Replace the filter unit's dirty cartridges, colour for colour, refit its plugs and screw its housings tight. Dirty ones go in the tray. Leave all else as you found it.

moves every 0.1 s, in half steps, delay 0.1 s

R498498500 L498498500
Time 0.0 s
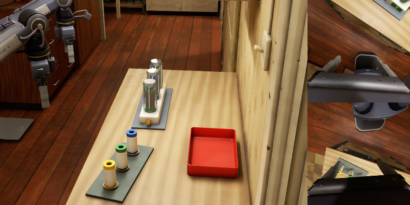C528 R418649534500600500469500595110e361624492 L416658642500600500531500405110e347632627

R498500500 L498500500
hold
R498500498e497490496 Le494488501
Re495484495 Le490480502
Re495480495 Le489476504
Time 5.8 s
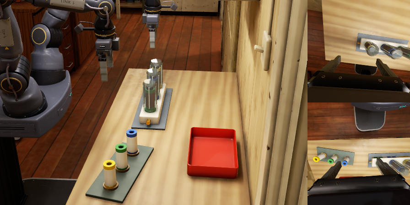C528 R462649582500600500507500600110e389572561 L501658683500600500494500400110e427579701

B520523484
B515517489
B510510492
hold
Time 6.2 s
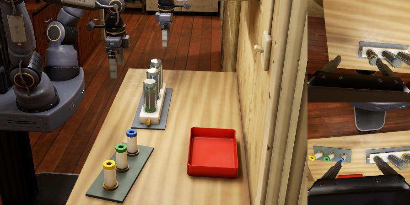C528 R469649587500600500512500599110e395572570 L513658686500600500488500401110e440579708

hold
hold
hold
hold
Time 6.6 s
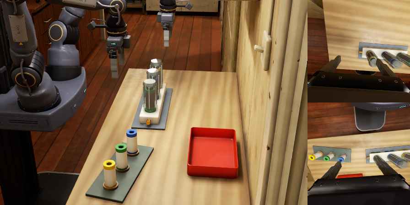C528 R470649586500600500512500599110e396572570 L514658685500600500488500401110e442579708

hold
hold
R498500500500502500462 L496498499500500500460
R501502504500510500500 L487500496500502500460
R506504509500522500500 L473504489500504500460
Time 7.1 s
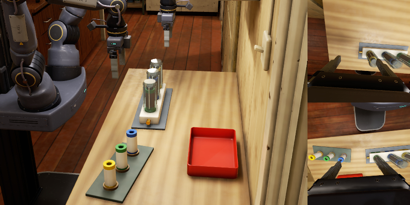C528 R470650586500600500513500599110e396572570 L514658685500600500488500401110e442579708

R511508516500544500500 L451508477500510500460
R516512521500562500500 L429510467500514500460
R521516527500576500500 L411512462500516500500
R524518530500586500500 L402514457500518500500
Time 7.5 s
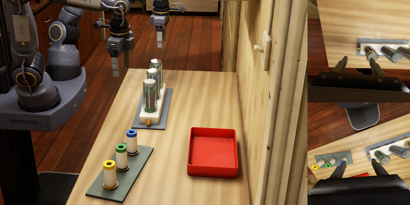C528 R473652589500600500541500591072e400572571 L505660681500600500482500402061e436576709

R524518532500590498500 L402516457500520500500
R524518532500590498500 L404514457500518500500
R526518532500590500500 L420512466500514500500
R526520532500592500500 L436510471498512500500
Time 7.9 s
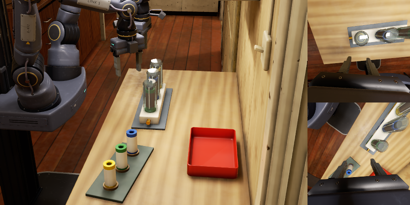C528 R478656596500600500588500548072e407573574 L485663672500600500469500405046e426572712

R526520532500590500500 L460506483498508502500
R524520532500590500500 L478502490
R526518532500590498500
R526518532500590498500
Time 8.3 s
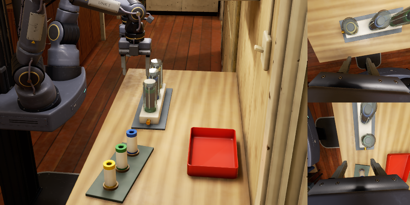C528 R485660603499600500599501484072e415574580 L475665668500600500463500407046e422571713

R526518532500592498500
R524518530500588500500
R519516525500572500500
R514512520500560500500
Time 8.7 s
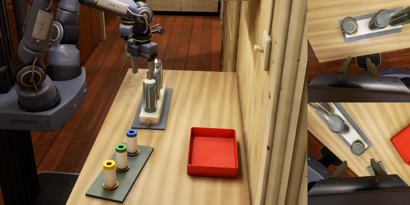C528 R490664609500600500568500427072e422575587 L475665668500600500463500407046e422571713

R514510518500552500500e511502549
R511512516500548500500e504500589
R512512518500548500500e500504620
R513504514500540498500e499512612
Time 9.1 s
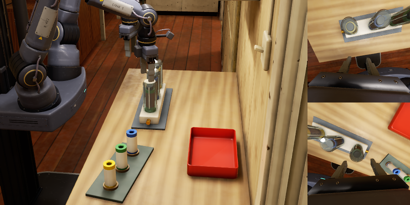C528 R494668613499600500533501405072e425575599 L475665667500600500463500407046e422571713

R510500508500526498500e498514576
R502500502500514498500e499508537
hold
hold
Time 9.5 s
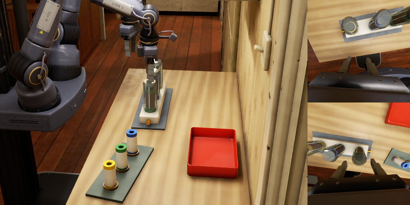C528 R496668616500600500512500401072e424577616 L475665668500600500463500407046e422571713

R498500498
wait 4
R496498499 L496498499
hold
L496498499
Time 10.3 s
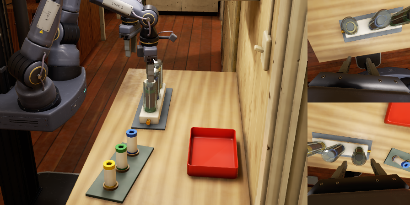C528 R496668615500600500511500401072e424577616 L475665668500600500463500407046e422571713

hold
hold
R498510498
R496524499e509510517
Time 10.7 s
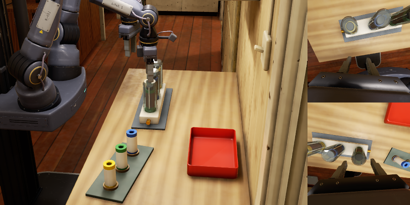C528 R496669615500600500511500401072e424577616 L475665667500600500463500407046e422571713

R496544499e515518536
R498558498e523526547
R498562498e525530544
R498552498e521528535
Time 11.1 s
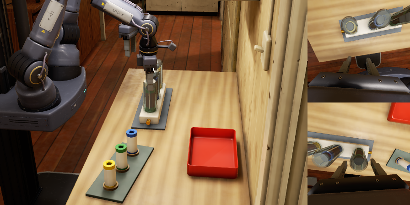C528 R495679615500600500511500401072e427581623 L475665668500600500463500407046e422571713

R498534498e514518522
R498516498
R500504498 L498498498
R498502500
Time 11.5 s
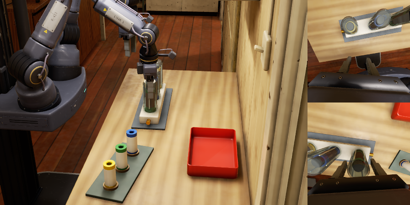C528 R495685615500600500511500401072e430584628 L475665668500600500463500407046e422571713

R498500500
R498498500500500500460
R498498498500500500460
R498498498500500500460
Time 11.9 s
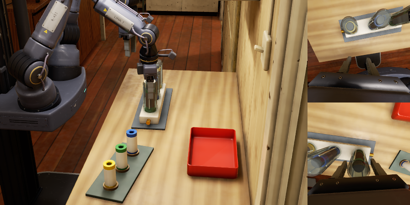C528 R495686615500600500511500401069e430585628 L475665667500600500463500407046e422571713

R498498498500500500460
R498498498500500500490
R498498498500500500490
R498498498500496500490
R498498498500484500500
R498496498500464500500
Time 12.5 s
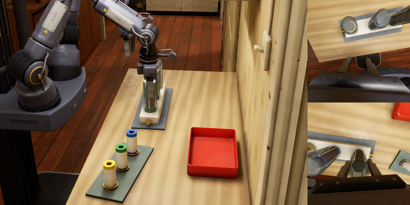C528 R495686615500600500512500401054e430585628 L475665667500600500463500407046e422571713

R498496498500430500500
R498496498500402500500
R498496500500390500500
R498496500500386500500
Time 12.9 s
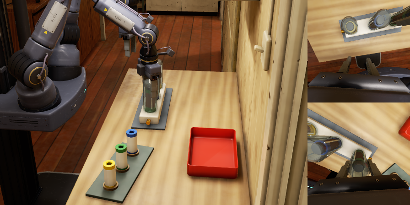C528 R495685615500600500554500416054e431583622 L475665667500600500463499407046e422571713

R498496500500386500500
R496496501500390500500
R496496501500390500500
R496498501500388500500
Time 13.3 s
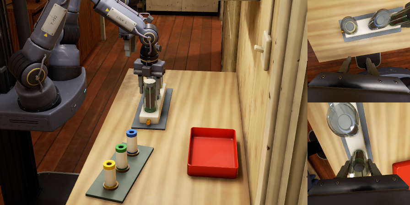C528 R496685615500600500598500482054e432581612 L475665667500600500463500407046e422571713

R496498501500390500500
R494498501500390500500
R494498501500388500500
R494498501500388500500
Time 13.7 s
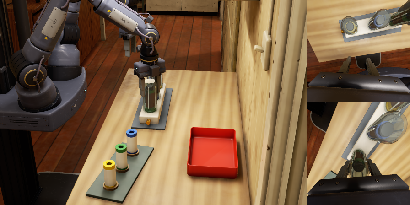C528 R496685615500600500580500560054e433580603 L475665667500600500463500407046e422571713

R494498501500390502500
R494498499500388502500
R492498500500386502500
R492498500500388502500
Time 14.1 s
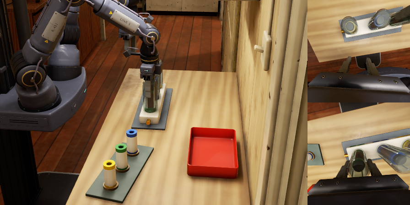C528 R496685615500600500511500599054e435581595 L475665667500600500463500407046e422571714

R492498500500390502500
R491500498500388502500
R493500497500390502500
R493500497500390502500
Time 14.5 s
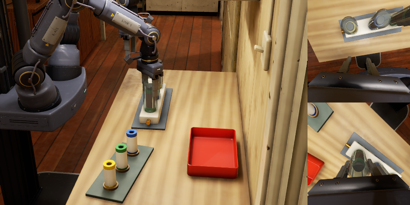C528 R496685615501600500434500575054e436583588 L475665667500600500463499407046e422571714

R493500497500390500500
R493500497500388500500
R495500497500390500500
R495500497500388500500
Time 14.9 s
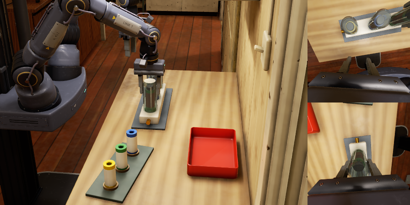C528 R496685615500600500400500504054e438585581 L475665667500600500463499407046e422571714

R495500497500390500500
R495500497500388500500
R495500497500390500500
R497500496500388500500
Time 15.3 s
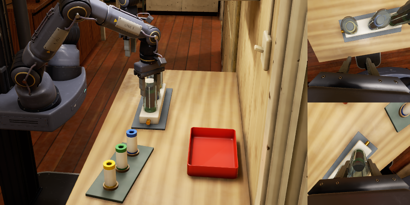C528 R496685615500600500429500430054e439588575 L475665667500600500463500407046e422571713

R497502496500390500500
R498500498500394500500
R498500498500420500500
R498498498500448500515
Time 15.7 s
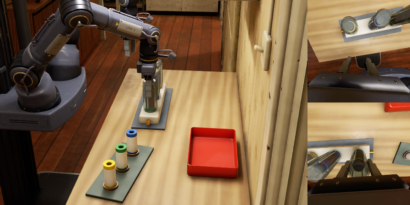C528 R495685615500600500501500400054e441592570 L475665667500600500463500407046e422571713

R498498498500474500500
R498498498500492500500
hold
hold
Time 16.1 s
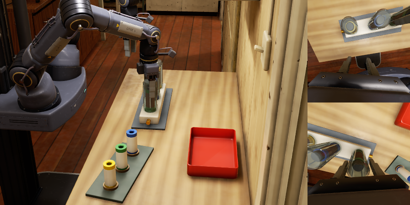C528 R495685615500600500526500403069e441593568 L475665667500600500463500407046e422571713

hold
hold
hold
R498500502
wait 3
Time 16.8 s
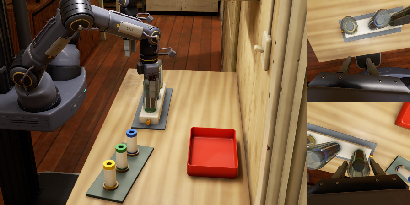C528 R495685615500600500526500403069e442593569 L475665667500600500463500407046e422571713

R498498500500516500500
R498498500500536500500
R498498500500568500500
R498498500500596500500
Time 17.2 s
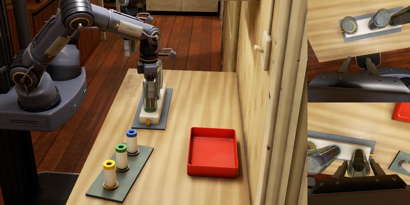C528 R495685615500600500507500400069e441593569 L475665667500600500463500407046e422571713

R498498500500608500500
R498498500500610500500
R498500500498610500500
R498500500498610500500
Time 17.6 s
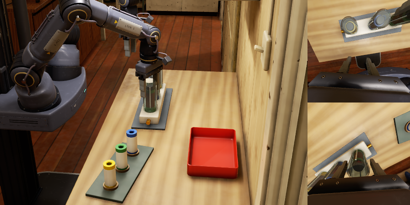C528 R495685615500600500434500425069e440589574 L475665667500600500463500407046e422571713

R498498500500610500500
R498498498500610500500
R498498500500612500500
R498498500498610500500
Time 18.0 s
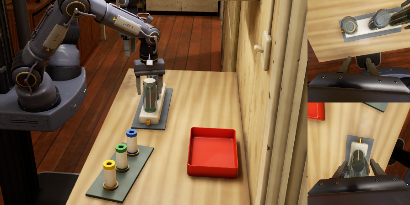C528 R495685615500600500400500497069e438586580 L475665667500600500463500407046e422571713

R498498500498610500500
R498498500500610500500
R498498500500612500500
R498500498500612500500
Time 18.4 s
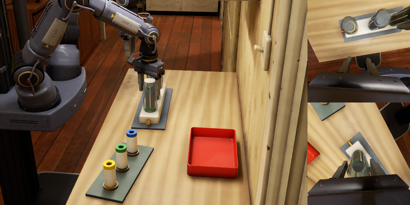C528 R495685615500600500429500571069e436583586 L475665667500600500463500407046e422571713

R498500500500610500500
R498500500500610500500
R498498500498610500500
R498498498498610500500
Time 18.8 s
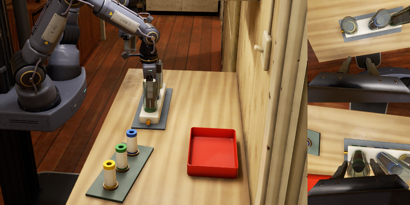C528 R495685615500600500503500600069e435581593 L475665667500600500463500407046e422571713

R498498498500610500500
R498498500500610500500
R498500500500612500500e492498546
R498500500500614498500
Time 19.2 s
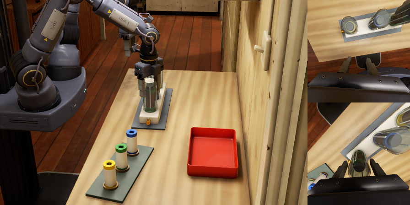C528 R495685615499600500575500566069e434580600 L475665667500600500463500407046e422571713

R498498500500612498500
R498498500500610500500
R498498500500610500500
R498498498500610500500
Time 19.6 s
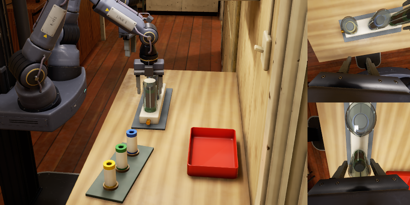C528 R495685615500600500599500490069e432580610 L475665667500600500463500407046e422571713

R498500498500610500500
R500500500500612500500
R500498500500610500500
R498498500500606500460
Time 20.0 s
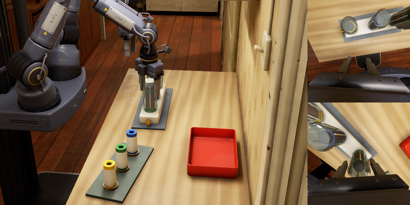C528 R495685615500600500560500420069e431582619 L475665667500600500463500407046e422571713

R498498498500580500460
R498500498500552500460
R498500498500526500460
R498500500500508500490
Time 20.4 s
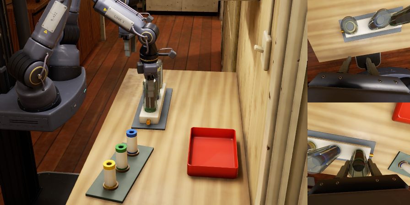C528 R495685615500600500512500401055e430584627 L475665667500600500463500407046e422571713

R498500500500500500490
R498500500500498500490
hold
R498500500500498500500
R498498502500484500500
R498496502500464500500
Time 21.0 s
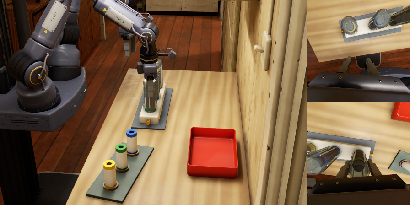C528 R495685615500600500512500401055e430584627 L475665667500600500463500407046e422571713

R499496504500432500500
R499496504500404500500
R499498504500388500500
R499498504500384500500
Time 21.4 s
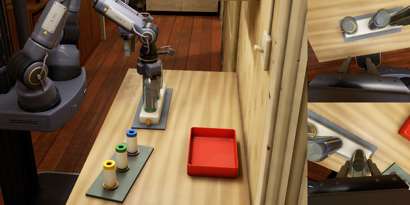C528 R495685615500600500553500415055e431582622 L475665667500600500463500407046e422571713

R499498504500384500500
R499498504500386500500
R499498504500386500500
R499498504500388500500
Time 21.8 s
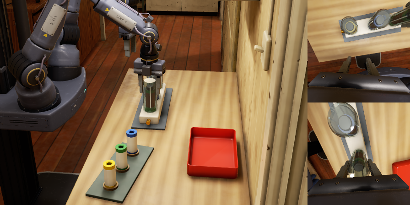C528 R496685615500600500598500482055e432581612 L475665667500600500463500407046e422571713

R497498505502388500500
R497498505502384500500
R497498505502384500500
R497498505502386500500
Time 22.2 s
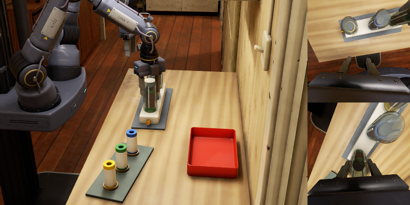C528 R496684615500600499581500559055e433580603 L475665667500600500463500407046e422571713

R497500505502386502500
R497500505500386502500
R495500505500386502500
R494500503500386502500
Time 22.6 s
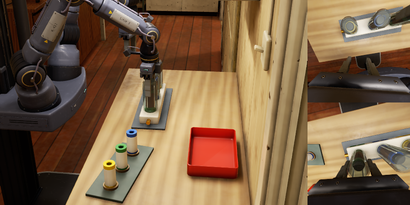C528 R496684615500600499512501599055e434581595 L475665667500600500463500407046e422571714

R494500503500388502500
R494500503500384502500
R496500503500386502500
R496500503500386502500
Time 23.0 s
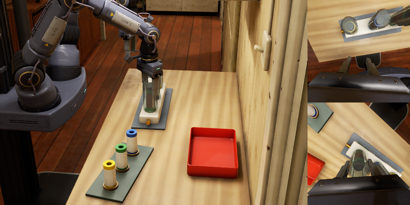C528 R496684615501600500435501576055e436583588 L475665667500600500463500407046e422571713

R496500503500388502500
R496500503500390502500
R496500501500388500500
R496502501500386500500
